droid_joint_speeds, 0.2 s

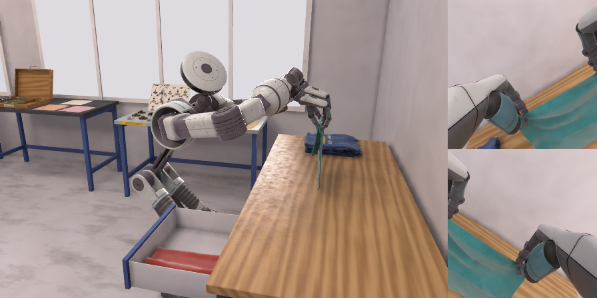R joints 139 34 -82 110 61 -83 69, 769 16 1147, 23 3 -97, 96 15 23, 0, tips 22 45 153, 31 63 155, 7 62 154. L joints 119 54 -55 120 54 -98 60, 735 242 1147, 23 4 -97, -96 -15 -24, 0, tips 21 -44 153, 29 -65 154, 7 -62 154. Torso joints 322. Base. Camera 1033 -1717 1587, -38 87 -31, 92 40 0

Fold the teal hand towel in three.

[-0.01, 0.00, 0.00, 0.00, -0.01, 0.01, 0.00, 1.00, 0.000, 0.000, 0.000, 0.000, 0.000, 0.000, 0.000, 0.000, 0.000, -0.01, 0.00, 0.00, 0.00, -0.01, 0.01, 0.00, 1.00, 0.000, 0.000, 0.000, 0.000, 0.000, 0.000, 0.000, 0.000, 0.000, 0.000, 0.000, 0.000, 0.00]
